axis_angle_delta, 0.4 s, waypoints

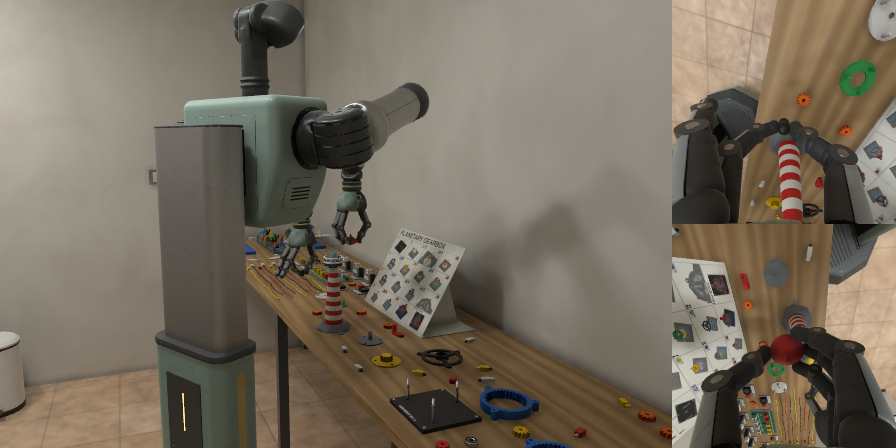R 505 73 295, -1 -1 -100, -86 50 1, 34, tips 0 -23 144, 23 16 145, 0 29 147, -23 16 145. L 525 298 158, 0 0 -100, 94 -33 0, 8, tips 0 14 144, 23 -80 145, 0 -12 145, -23 -88 141. Base. Camera -830 -944 602, 77 62 -15, 63 -78 -1

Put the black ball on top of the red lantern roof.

right position: -0.7 6.4 1.3; rotation: 0.95 -0.24 0.17 0.2; gripper: 1.8; thumb: 0.0 1.3 -0.4; index: 0.0 -0.2 -0.1; middle: 0.0 -2.1 -0.6; ring: 0.0 -0.2 -0.1
left position: 0.0 0.0 0.0; gripper: 0.0; thumb: 0.0 -1.7 -0.8; index: 0.0 0.0 0.0; middle: 0.0 2.4 -1.2; ring: 0.0 -0.2 -0.1
base: 0.0 0.0 0.0
